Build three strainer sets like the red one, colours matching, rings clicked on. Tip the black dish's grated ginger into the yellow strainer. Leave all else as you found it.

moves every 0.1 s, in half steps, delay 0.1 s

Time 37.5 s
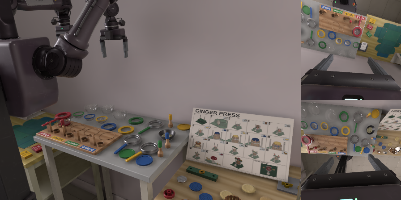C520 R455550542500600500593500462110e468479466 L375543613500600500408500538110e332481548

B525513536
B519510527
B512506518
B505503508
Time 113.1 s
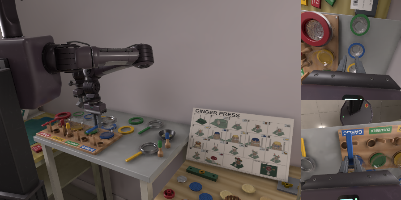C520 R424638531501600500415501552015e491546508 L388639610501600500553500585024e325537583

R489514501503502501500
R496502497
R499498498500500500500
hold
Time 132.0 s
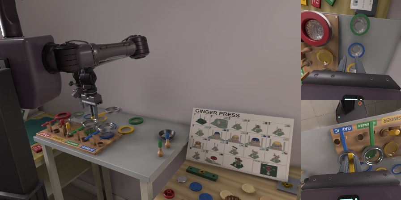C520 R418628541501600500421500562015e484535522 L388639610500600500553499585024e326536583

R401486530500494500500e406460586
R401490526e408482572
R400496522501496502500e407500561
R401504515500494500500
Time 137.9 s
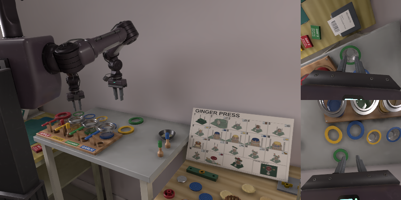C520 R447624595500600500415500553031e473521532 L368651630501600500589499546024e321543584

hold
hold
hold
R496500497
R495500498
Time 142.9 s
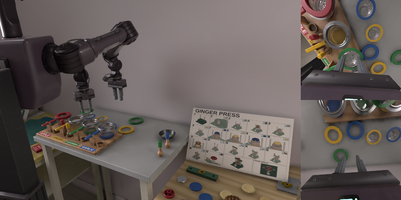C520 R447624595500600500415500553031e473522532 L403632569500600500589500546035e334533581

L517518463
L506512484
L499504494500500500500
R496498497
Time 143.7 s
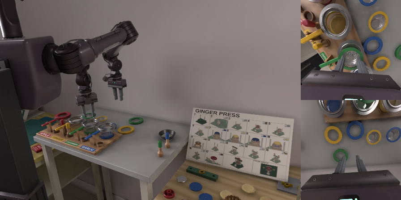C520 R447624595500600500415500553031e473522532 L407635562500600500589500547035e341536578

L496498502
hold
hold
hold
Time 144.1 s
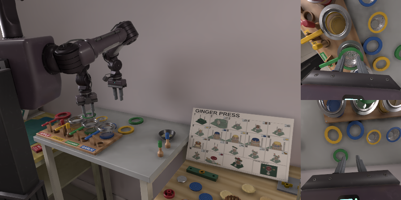C520 R447624595500600500415500553031e473522532 L407635563500600500589500547035e341536578

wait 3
L496512497
L496524497
L496530497
L496532497
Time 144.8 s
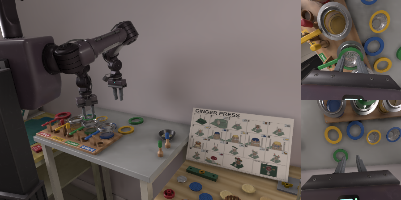C520 R447624595500600500415500553031e473522532 L407639562500600500589500547035e342538578

L496532497
L497528499
L496522497
L496512497500500500490
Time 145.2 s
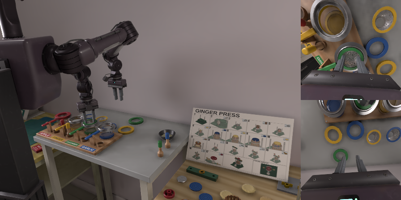C520 R447624595500600500415500553031e473522532 L406646562500600500589500546035e343542578

L497506499500500500490
L497502499500500500490
hold
L496500497
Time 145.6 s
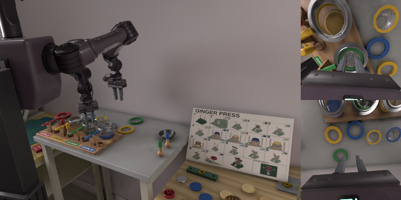C520 R447624595500600500415500553031e473522532 L406647562500600500589500546025e343543578

hold
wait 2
L497500499499500498497
L497500499499500498497
hold
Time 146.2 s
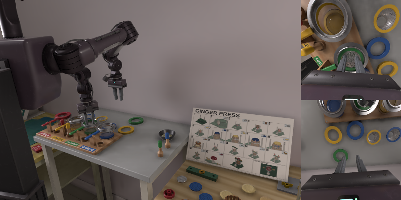C520 R447624595500600500415500553031e473522532 L406648562500600499589500546025e343543578

hold
R505496487
R515498471
R527508451e535518467
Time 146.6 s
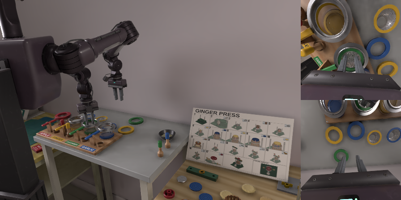C520 R448624593500600500415500553031e474521531 L406648562500600499589500546022e343543578

R535518436e546526453
R541528429
R538530432
R526522449498500501500e526522463
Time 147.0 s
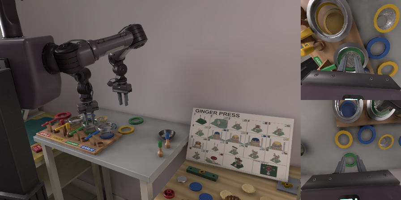C520 R456629579500600501415500553031e483525520 L407648562500600499589500546022e343543578

R515514466e517526476 L496494500
R505508482 L496480500
L498466505
R499498498 L503458530
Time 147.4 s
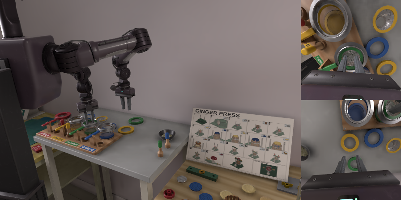C520 R460632573499600500415499553031e488529513 L406645562500600499589500546022e342542578

L509460560
L514474582e507478496
L515492595
L515508599
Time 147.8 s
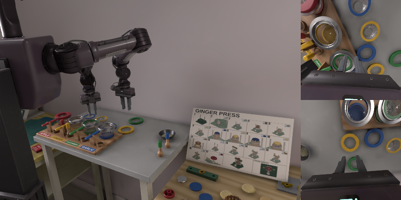C520 R460632573499600500415500553031e488529513 L409638577500600499589500546022e342537578

L515520595502500499500
L513534585
L509544569
L505544542
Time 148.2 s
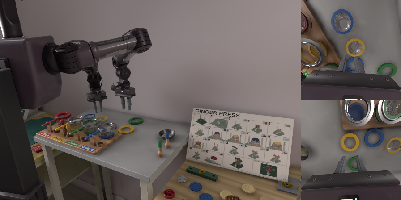C520 R460632573499600500415500553031e488529513 L413645598500600499589500546022e348541575

L500536518
L497520504e514530487
hold
hold
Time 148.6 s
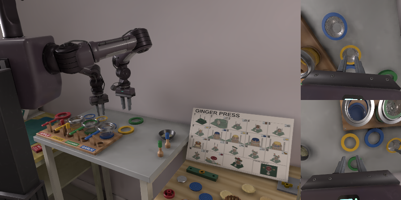C520 R460632573499600500415500553031e488529513 L414651602500600499589500546022e353548571

hold
hold
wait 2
R496498497 L496500495
hold
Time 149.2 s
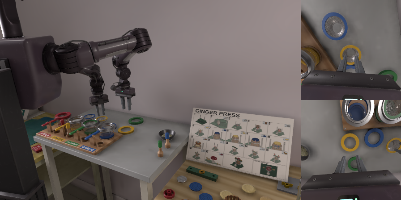C520 R460632573499600500415500553031e488529513 L414651602500600500589500546022e353549572

hold
hold
L495508498
L495518498
L496522497
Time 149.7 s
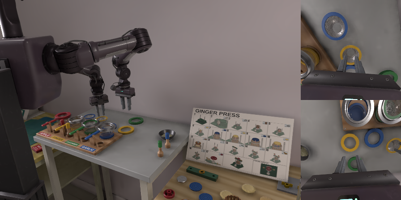C520 R460632573499600500415500553031e488529513 L414652602500600500589500546022e353549571

L496522495
L496518495
L494512496500498500519
L495506498
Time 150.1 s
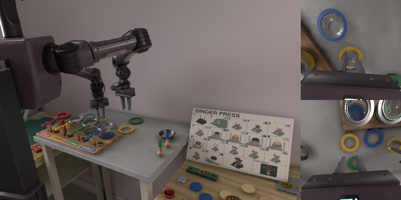C520 R460632573499600500415500553031e488529513 L414657602500600500589500547022e355553569

hold
L496500495
hold
L496498495
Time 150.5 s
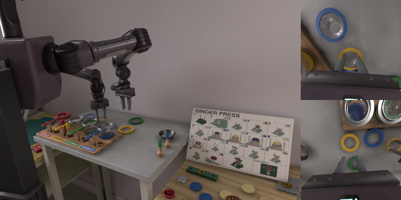C520 R460632573499600500415500553031e488529513 L414659602500600500588500547035e355554569

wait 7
L496496495
L496484495
L494466496
L486446494
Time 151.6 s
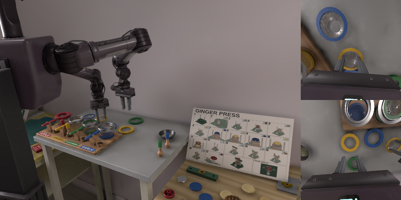C520 R460632573499600500415500553031e488529513 L414657602500600499588500547035e355553569

L477430485
L460426473
L448432463
L438442455
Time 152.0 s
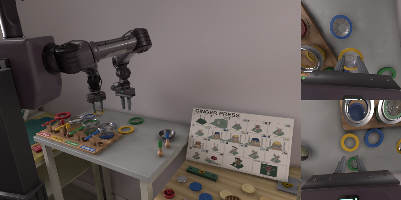C520 R460632573499600500415500553031e488529513 L410644599500600500588500547035e344543577

L432454448e429462524
L429466446
L426478445
L427492447
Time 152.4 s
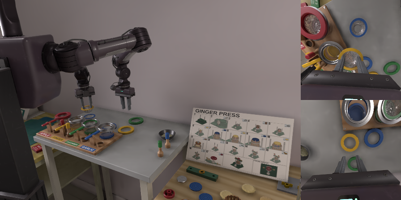C520 R460632573499600500415500553031e488529513 L396633589501600500588499547035e327534583

L434502452
L455514466
L474520479
L488514490
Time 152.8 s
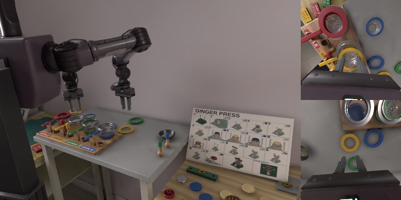C520 R459632573499600500415500553031e488529513 L382633579501600500588499547035e314534584

hold
hold
hold
hold
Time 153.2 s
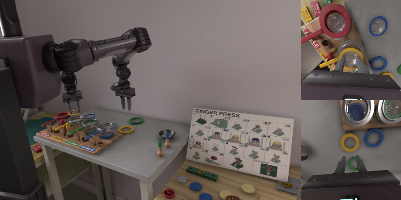C520 R460632573499600500415500553031e488529513 L381635578500600500588500547035e314535584

hold
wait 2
L499512498
L497524499
L497530499500502500500
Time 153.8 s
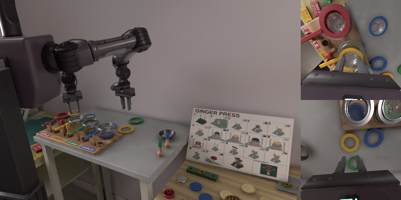C520 R460632573499600500415500553031e488529513 L381636578500600500588500547035e314536584

L499532498
L497532499
L496528497
L496520497
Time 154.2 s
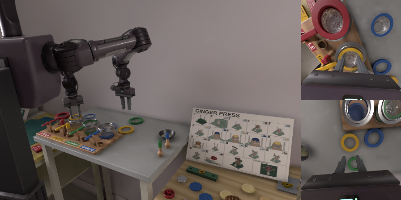C520 R460632573499600500415500553031e488529513 L381644579500600500589500546035e316540584

L497512499502500499490
L497508499500500500490
L496504497500500500490
hold
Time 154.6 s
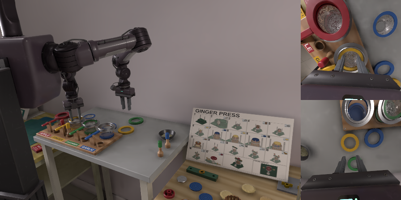C520 R460632573499600500415500553031e488529513 L381647578500600500589500546035e316542584

hold
L497500499500500500496
hold
hold
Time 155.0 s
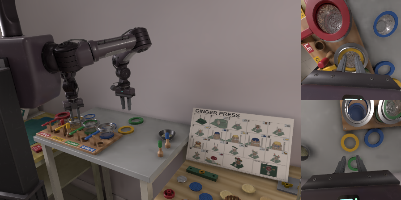C520 R460632573499600500415500553031e488529513 L381647578500600500589500546025e316542584

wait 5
L499498498
hold
hold
hold
R483496506500510500491 L497480499e505484502
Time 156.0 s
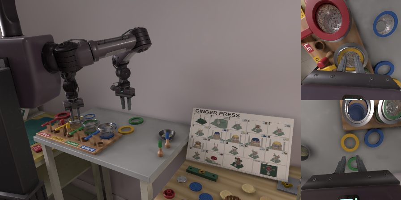C520 R460632573499600500415500553031e488529513 L381647578500600500589500546024e316542584

R468494516500520500500 L493462504
R449498527499526498500 L473450518
R433502540501532497500 L449448536
R424508544502534499500 L427464551
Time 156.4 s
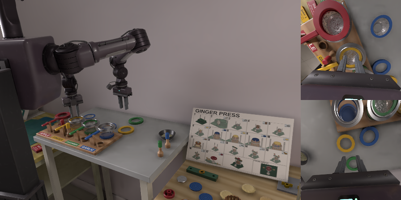C520 R454632577499600499423500564026e485530518 L379640580500600500589500546024e313537584

R424510544500534500500 L416480561
R424512541500534500500e448514563 L414492562
R426512540500534500500 L416500561
R428514540500534500500 L416506561
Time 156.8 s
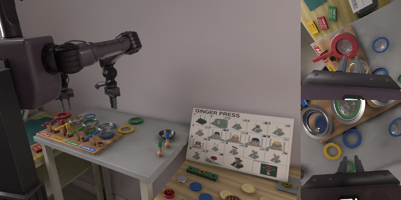C520 R437634587500600499442500582022e476533532 L362635594500600500589500546024e297533582

R428516540502534499500 L416508561e453496485
R427516542502534499500 L420508559e463496487
R429516541500534500500 L427510556e475500490
R429518541501534502500 L442510542
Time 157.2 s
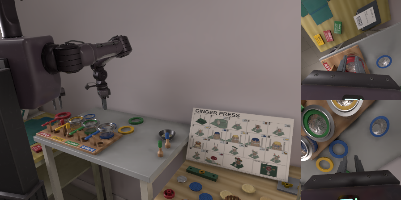C520 R421638597500600499466501594022e462538543 L344637608500600500589500546024e285532579

R430520539503534501500 L462506527
R433520540502534499500 L482500513
R433524537500534500500
R433526537501534502500
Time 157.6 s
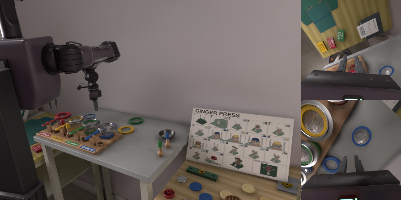C520 R405643607500600499492501600022e446545551 L335639615500600500589500546024e281532577

R439528534502532499500
R456528524502528499500
R475524512502522499500
R493512504
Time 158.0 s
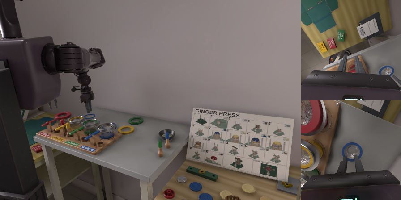C520 R391649614500600499516501599022e426553555 L334639615500600500589500546024e281532577

R501502497501502502500
hold
hold
hold
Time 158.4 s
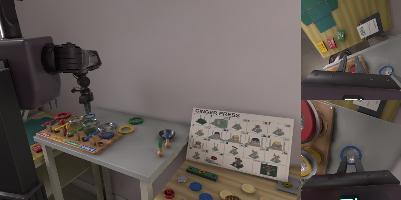C520 R390651616500600500521500598022e423554554 L335639615500600500589500546024e282532578

hold
hold
R505496491 L503498496
hold
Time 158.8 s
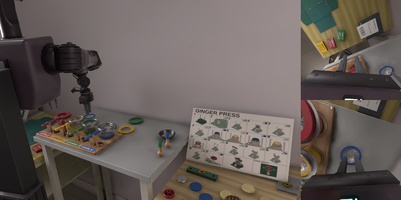C520 R390651616500600500521500598022e423554554 L334639615500600500589500546024e282532577

hold
hold
hold
R503510496
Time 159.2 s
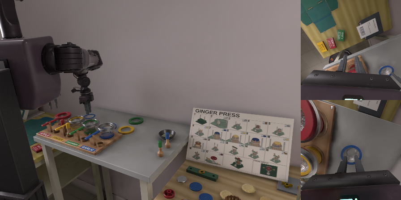C520 R391651615500600500521500598022e424554554 L335639615500600500589500546024e282532578

R505520497
R505524496502500499500
R503522496
R504518494
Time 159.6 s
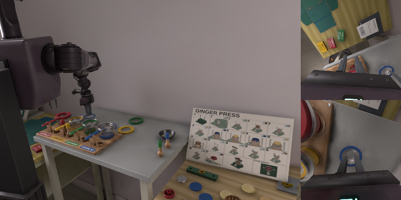C520 R391655616500600500521500598022e422556554 L335639615500600500589500546024e282532578

R501512493500500500519
R502506495
R502502495
hold
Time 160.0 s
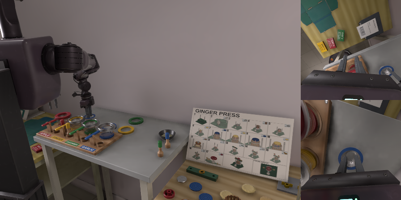C520 R391658616500600500521500598022e419559553 L335639615500600500589500546024e282532578

hold
hold
hold
hold
hold
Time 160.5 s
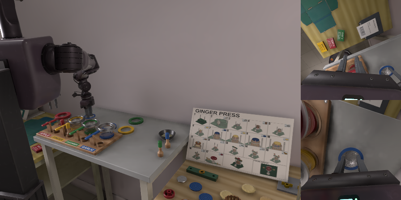C520 R391659616500600500521500598035e419559553 L335639615500600500589500546024e282532578

hold
hold
R505496491
hold
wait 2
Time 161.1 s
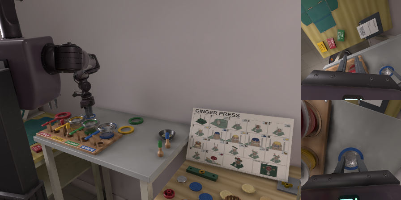C520 R391659615500600500521500598035e420559553 L335639615500600500589500546024e282532578

hold
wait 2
R504482494500506500500
R505462491500512500500
R513444476500522500500e549466505
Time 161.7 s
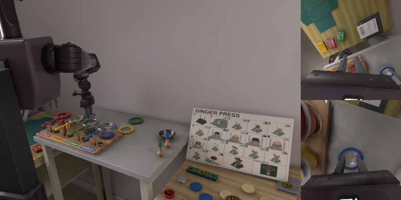C520 R391656615500600500524500597035e421558554 L335639615500600500589500546024e282532578

R525436459500530500500e576460501
R535436443500534500500e590454492
R541444429500536500500e590448485
R545456420500536500500e583444479
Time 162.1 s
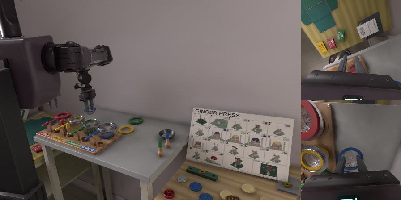C520 R397643606501600501546499589035e438549553 L335639615500600500589500546024e282532578

R547466415498536501500e581458469
R549472414498536501500e576464465
R549476414498534501500e574474460
R549480414500534500500e571488454 Le511500504
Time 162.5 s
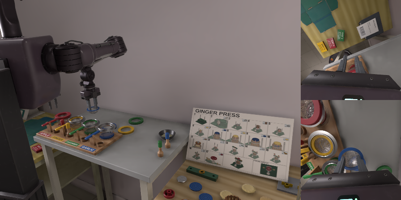C520 R407635588501600501568499573035e458538546 L335639615500600500589500546024e282532578

R552484415500536500500e570494448
R554486414498536501500 Le501508502
R551488413498534501500
R548494412499534498500
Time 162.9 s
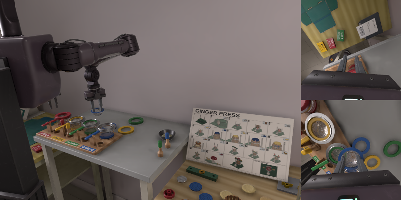C520 R418632569500600500586500552035e474536534 L335639615500600500589500546024e282531578

R548496416499536498500
R546504417498536501500
R544510425500534500500e538504432
R531516445500528500500
